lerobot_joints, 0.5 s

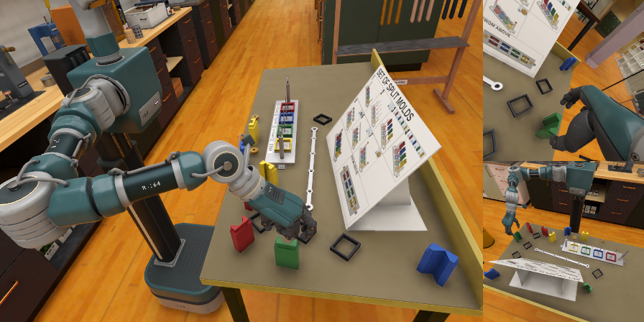R joints 90 71 -92 104 65 -58 43, 578 -319 976, 0 0 -100, 100 -5 0, 62, tips 15 8 124, 23 85 125, 6 86 125, -10 40 67, -21 39 60. Torso joints 686. Base. Camera 640 -692 1481, -27 73 -62, 96 23 -14
{"j1.pos": 89.9, "j2.pos": 71.0, "j3.pos": -92.3, "j4.pos": 103.7, "j5.pos": 64.8, "j6.pos": -58.5, "j7.pos": 42.9, "grip.pos": 65, "thumb_x.pos": 14.6, "thumb_y.pos": 7.9, "thumb_z.pos": 124.1, "index_x.pos": 23.3, "index_y.pos": 85.2, "index_z.pos": 125.3, "middle_x.pos": 6.2, "middle_y.pos": 85.5, "middle_z.pos": 125.3, "ring_x.pos": -9.7, "ring_y.pos": 40.0, "ring_z.pos": 66.5, "little_x.pos": -20.7, "little_y.pos": 39.1, "little_z.pos": 59.7, "t1.pos": 686.0, "forward.pos": 0.0, "left.pos": 0.0, "turn_left.pos": 0.0}

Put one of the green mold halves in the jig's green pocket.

{"j1.pos": 88.4, "j2.pos": 71.3, "j3.pos": -92.8, "j4.pos": 102.3, "j5.pos": 64.1, "j6.pos": -57.0, "j7.pos": 43.2, "grip.pos": 64, "thumb_x.pos": 14.7, "thumb_y.pos": 8.0, "thumb_z.pos": 124.6, "index_x.pos": 23.4, "index_y.pos": 85.0, "index_z.pos": 125.3, "middle_x.pos": 6.3, "middle_y.pos": 85.7, "middle_z.pos": 125.3, "ring_x.pos": -9.7, "ring_y.pos": 40.1, "ring_z.pos": 66.8, "little_x.pos": -21.3, "little_y.pos": 39.1, "little_z.pos": 59.8, "t1.pos": 686.0, "forward.pos": 0.0, "left.pos": 0.0, "turn_left.pos": 0.0}
